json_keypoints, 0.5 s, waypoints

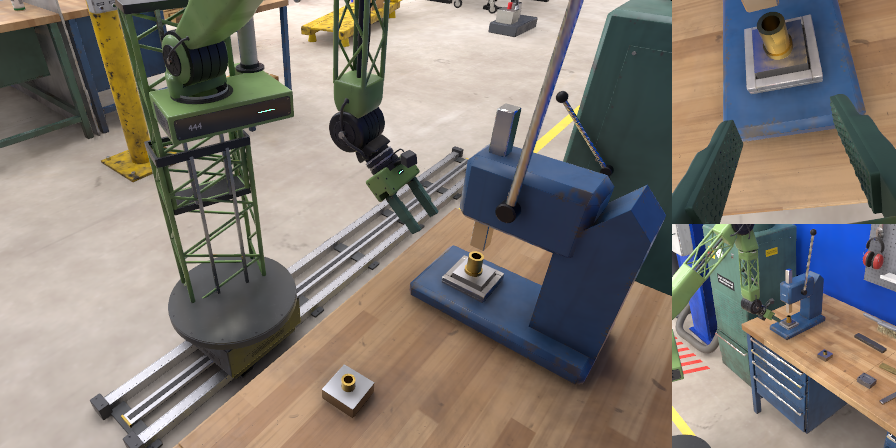R 774 230 141, 67 28 -69, 39 -92 0, 65. Base. Camera 1390 -344 733, -70 41 -59, 51 86 -1
{"arm": {"points": [694.0, 195.9, 223.5, 757.6, 269.0, 140.7, 790.7, 190.4, 140.7]}, "base": [0.0, 0.0, 0.000]}

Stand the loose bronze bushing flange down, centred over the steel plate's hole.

{"arm": {"points": [685.7, 192.8, 228.6, 748.7, 265.9, 145.5, 781.9, 187.4, 145.4]}, "base": [-0.1, 0.0, 0.000]}
